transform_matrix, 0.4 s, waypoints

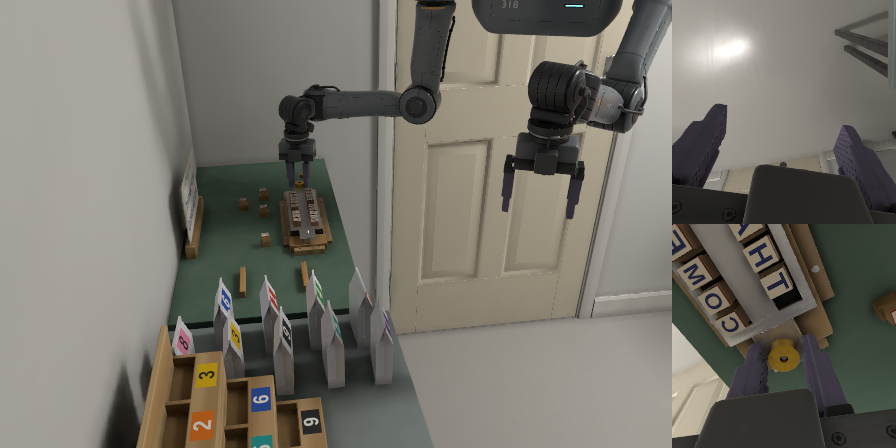R 107 -592 58, 0 0 -100, 15 -99 0, 33. L 565 29 291, 0 0 -100, 0 -100 0, 94. Base. Camera 1543 -15 773, -83 -27 -48, -30 95 -2
right matrix: 0.989 0.146 -0.001 0.107 0.146 -0.989 -0.003 -0.592 -0.001 0.003 -1.000 0.058; gripper: 0.033
left matrix: 1.000 0.000 0.000 0.565 0.000 -1.000 0.000 0.029 0.000 0.000 -1.000 0.291; gripper: 0.094
base: 0.000 0.000 0.000

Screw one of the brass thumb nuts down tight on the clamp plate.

right matrix: 0.451 0.892 0.003 0.107 0.892 -0.451 -0.003 -0.592 -0.001 0.004 -1.000 0.058
